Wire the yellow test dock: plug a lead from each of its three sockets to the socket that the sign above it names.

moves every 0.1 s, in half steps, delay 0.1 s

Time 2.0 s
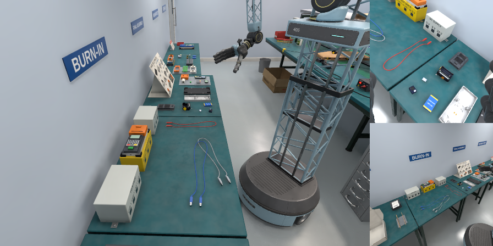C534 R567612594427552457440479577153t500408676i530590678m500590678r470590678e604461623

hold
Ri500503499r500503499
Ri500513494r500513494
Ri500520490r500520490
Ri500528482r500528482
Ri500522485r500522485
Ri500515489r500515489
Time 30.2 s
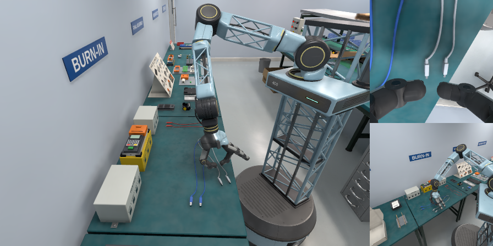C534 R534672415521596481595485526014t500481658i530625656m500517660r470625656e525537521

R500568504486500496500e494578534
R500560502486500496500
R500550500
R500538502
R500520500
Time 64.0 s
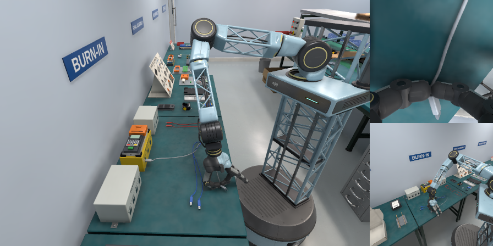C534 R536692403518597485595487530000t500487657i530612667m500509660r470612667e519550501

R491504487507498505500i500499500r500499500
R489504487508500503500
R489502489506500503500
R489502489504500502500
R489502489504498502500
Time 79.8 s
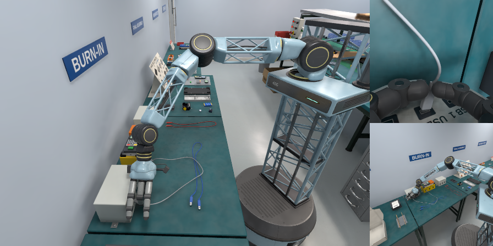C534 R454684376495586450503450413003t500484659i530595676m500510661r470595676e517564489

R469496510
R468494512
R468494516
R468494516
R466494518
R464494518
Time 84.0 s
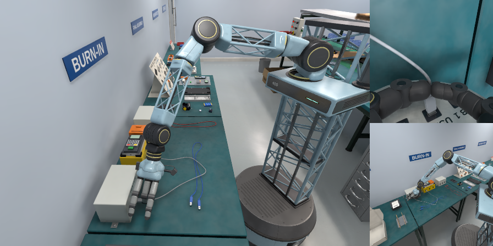C534 R458684378483587454492453412000t500487658i530597675m500508660r470596675e519546481

R500500500
R500496500
hold
Ri500499501r500499501
hold
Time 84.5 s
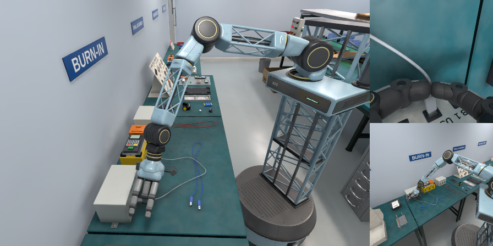C534 R458684378483587454492453412000t500487658i530595676m500508660r470595676e519546481

hold
R498494500501494510500
R498492500500486518500
R498492498500488514500
hold
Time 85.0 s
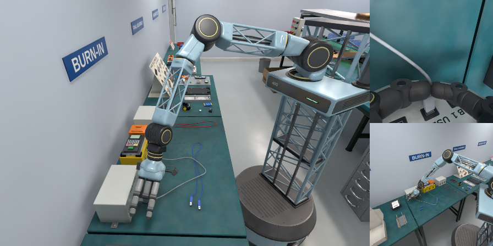C534 R458683378480586454499452412000t500487658i530594677m500508660r470594677e519543479

hold
R498498502
hold
hold
hold
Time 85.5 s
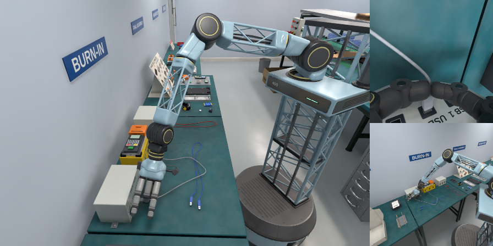C534 R458683378479586453501453412000t500487658i530594677m500508660r470594677e520543479

R496500500
R492500499
R490498499
R488498499
R484498498
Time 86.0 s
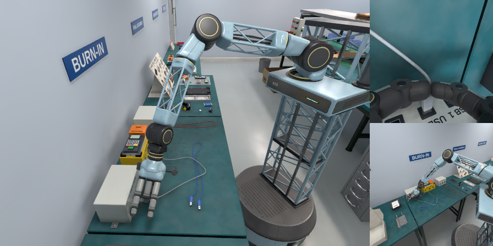C534 R458683378479586454501453412000t500487658i530594677m500508660r470594677e519543479

R482498500
R482498502
R479498504
R477498503
R473496503
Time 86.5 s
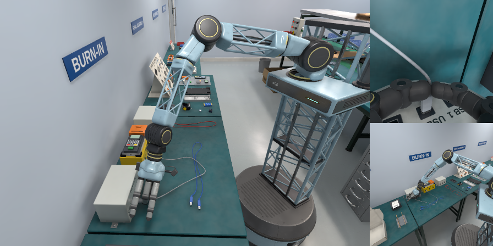C534 R457683377479586454501453412000t500487658i530594677m500508660r470594677e519545479

R478498501
R473498503
R471498503
R468496502
R466496502
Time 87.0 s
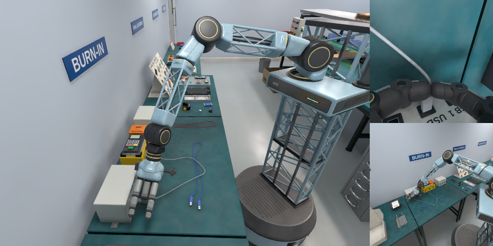C534 R456683377480586454501453412000t500487658i530594677m500508660r470594677e519546479

R461496504
R459496505
R498504500500500500500
hold
R496504500
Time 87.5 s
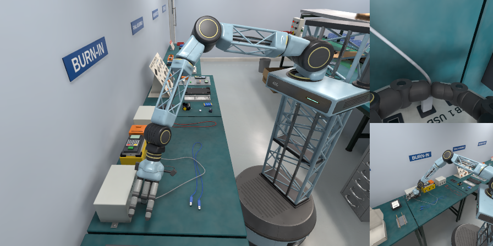C534 R456683377480586454500453412000t500487658i530594677m500508660r470594677e519545479

hold
R494502499
Rm500493497
hold
R500500500
R502500500
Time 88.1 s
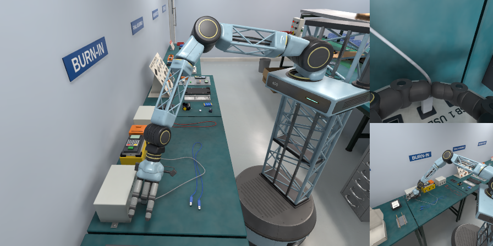C534 R456684377480587454500453412000t500487658i530594677m500508660r470594677e519545479

Rt500502498i500507497m500497497r500507497
Rt500497499i500517491m500504499r500517491
Rt500494500i500523486m500509500r500523486
Rt500493500i500518488m500510500r500518488
R502500500i500514489r500514489
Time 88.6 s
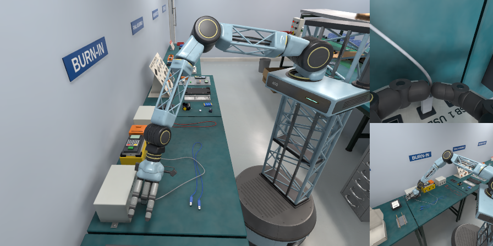C534 R457684377480586454500453412002t500485657i530609669m500511659r470609669e519545479

Ri500510492r500510492
R500500502m500501500
R502498502
R514480504500498500500
R528460503502496500500
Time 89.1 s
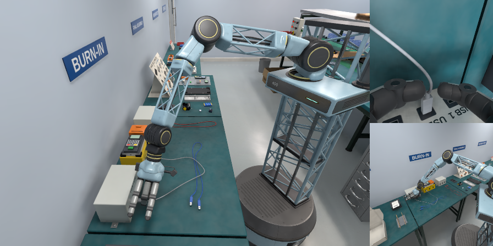C534 R457684377480586454501453412015t500480657i530625657m500518660r470625657e519545479

R534450504504486500500
R534456506506474501500
R529468511508464501500
R531476510510462501500
R535486508510462501500
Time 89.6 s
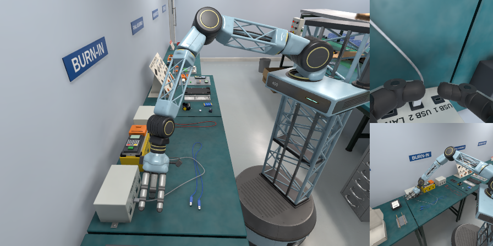C534 R464674379486588455515457411015t500480658i530625657m500518660r470625657e520538486

R537492508508462503500
R535496514508462503500
R535496514508462503500
R535498512507464505500
R535500512507464505500
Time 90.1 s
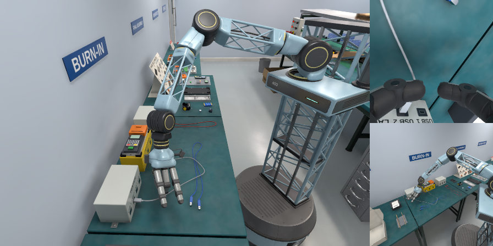C534 R474672382498591459546464419015t500480658i530625657m500518660r470625657e520541493

R537500514507464505500e500506516
R537500512507464507500e500506516
R537500512505464507500e500504514
R537500514505462507500e501500512
R537502514505462507500e501500510
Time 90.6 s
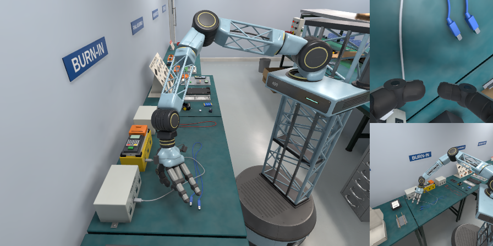C534 R483672385505594465571472436015t500480658i530625657m500518660r470625657e520542497

R537502512505464509500e501498508
R539504513505464509500e501498506
R537504512503464508500
R541508515503464506500
R545510515501468506500
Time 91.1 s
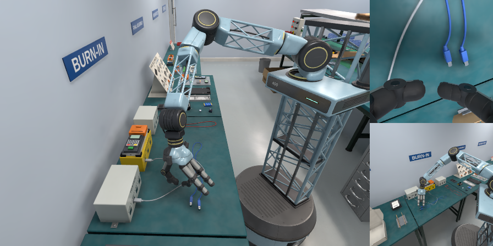C534 R493672389508595471590481462015t500480658i530625657m500518660r470625657e520541499

R547512515502478504500
R543514515500490502500
R527510509
R512504503500500500500
hold
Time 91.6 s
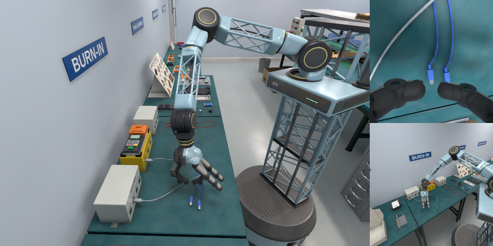C534 R503675392509596473596484477015t500480658i530625657m500518660r470625657e521539500

hold
R500524496494494501500
R499548494490486503500
R499560494486482502500
R499552494486484502500e491576529
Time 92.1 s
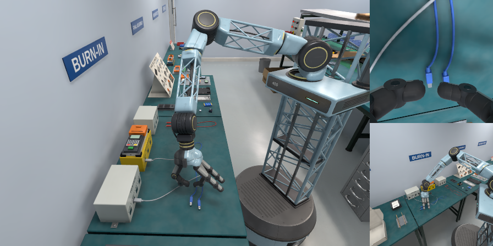C534 R503680392510595470597484482015t500480658i530625657m500518660r470625657e520544501

R500542496490490501500
R500534498
R500520498
hold
hold
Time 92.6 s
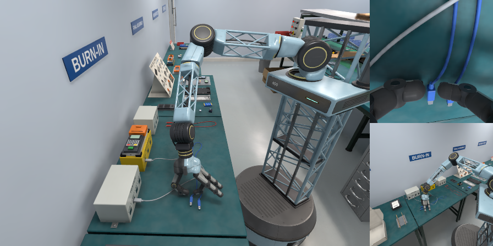C534 R503690390512593464598484491015t500480658i530625657m500518660r470625657e518556505

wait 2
R500500500
R500502498
hold
R500504496
R500504496
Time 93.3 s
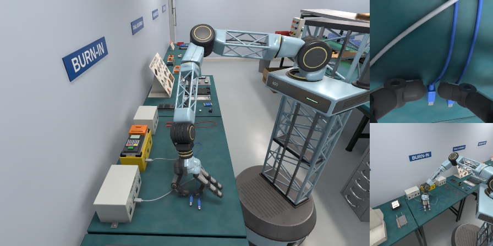C534 R503690390512593464598484491015t500480658i530625657m500518660r470625657e518556504

R500504496
R498504496
R500504498
R500504496
R500504496
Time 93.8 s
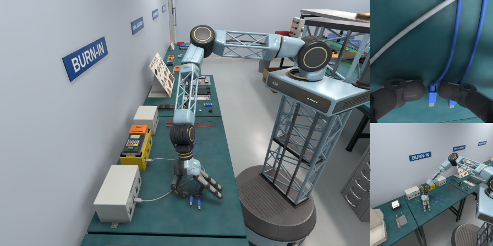C534 R503691389512593464598484491015t500480658i530625657m500518660r470625657e518557503

R500504496
R500506496
R502500500t500500501
Rt500499502
hold
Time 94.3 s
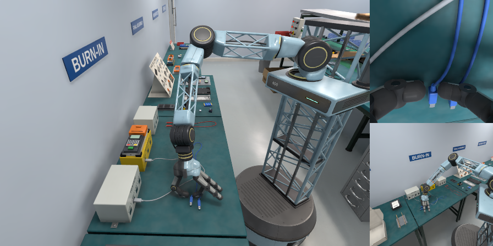C534 R503692389511593465598484491014t500481657i530625657m500518660r470625657e518557503

R500500500
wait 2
R500504500
R500504498t500501501m500499501
Rt500504500m500495500
R502504498
Rt500504501m500495500
Rt500503500m500495500
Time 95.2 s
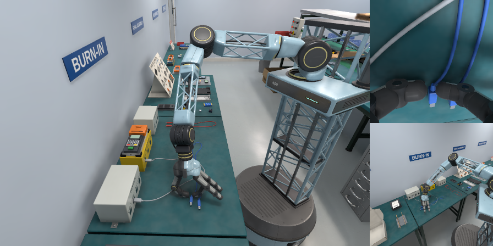C534 R503692389511593465598484491009t500483657i530625657m500515660r470625657e518557503

Rt500503500m500495500
Rt500499500m500499499
Rt500501499i500498502m500496497r500498502
Ri500495504r500495504
R496504498504498500500i500494505m500496498r500494505
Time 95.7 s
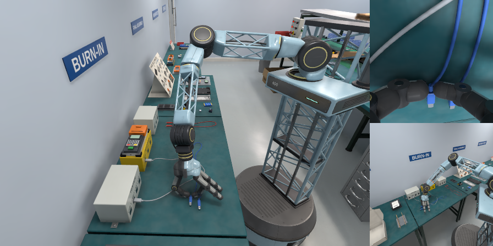C534 R503692389511593465598484491005t500484657i530625657m500512660r470625657e518557503

R491504493508498501500t500502500i500495504r500495504
R487504490510498501500i500494505r500494505
R485504490510500499500
R487504492510500499500
R485504490512498501500
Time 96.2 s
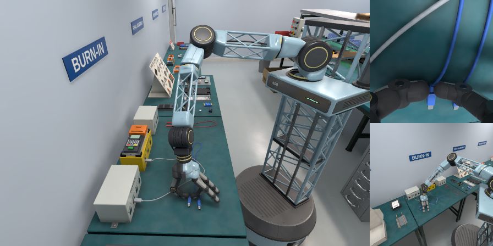C534 R501692387512595470599485491005t500485657i530616664m500513661r470616664e517556497

R485504492512498501500i500500499r500500499
R485504490510498501500
R485504492510500501500i500499500r500499500
R485504492510498501500i500496502r500496502
R483504490512498501500
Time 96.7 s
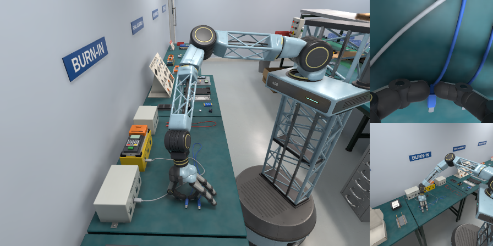C534 R498692386511597479599487491005t500486657i530614665m500514661r470614665e517555489

R485504490510498501500
R485504490508500501500
R485504492506500501500
R483504492506500501500
R485504492506500501500
